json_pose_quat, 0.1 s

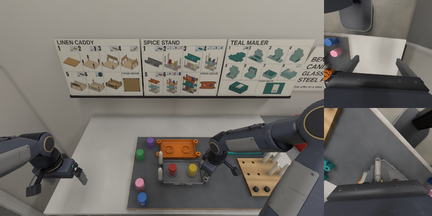R 383 -213 112, 0 0 -100, -70 71 0, 18. L 298 348 217, 0 0 -100, 0 100 0, 110. Base. Head 0 41. Camera 56 1 788, 75 0 -66, 0 -100 0
{"right": {"position": [0.383, -0.213, 0.112], "rotation": [0.001, -0.381, 0.924, 0.001], "gripper": 0.018}, "left": {"position": [0.298, 0.348, 0.217], "rotation": [0.001, 0.000, -1.000, 0.000], "gripper": 0.110}, "base": [0.000, 0.000, 0.000], "head": [0.001, 0.716]}

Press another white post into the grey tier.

{"right": {"position": [0.384, -0.214, 0.099], "rotation": [0.001, -0.382, 0.924, 0.001], "gripper": 0.000}, "head": [-0.002, 0.717]}
